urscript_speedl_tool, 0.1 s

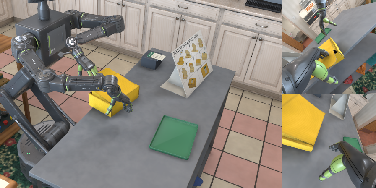R -38 1022 1275, -18 98 -5, 76 17 62, 96, tips 15 -12 123, 21 104 125, 4 106 125, -12 107 121, -28 105 102. L -224 1008 1514, 11 99 -8, -79 13 59, 91, tips 15 6 125, 21 -99 125, 4 -100 125, -13 -100 121, -28 -99 105. Base. Camera 1946, 5 58 81, 100 -8 0

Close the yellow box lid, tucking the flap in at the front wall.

speedl(in_tool([0.140, 0.070, -0.023, 0.11, 0.12, 0.73]), a=5) # right
rq_move(0) # right
set_thumb([0.000, 0.000, 0.000]) # right
set_index([0.000, 0.000, 0.000]) # right
set_middle([0.000, 0.000, 0.000]) # right
set_ring([0.000, 0.000, 0.000]) # right
set_little([0.000, 0.000, 0.000]) # right
speedl(in_tool([-0.014, 0.048, 0.022, 0.01, 0.01, 0.10]), a=5) # left
rq_move(17) # left
set_thumb([0.000, 0.000, 0.000]) # left
set_index([0.000, 0.000, 0.000]) # left
set_middle([0.000, 0.000, 0.000]) # left
set_ring([0.000, 0.000, 0.000]) # left
set_little([0.000, 0.000, 0.000]) # left
set_base([0.000, 0.000, 0.00])
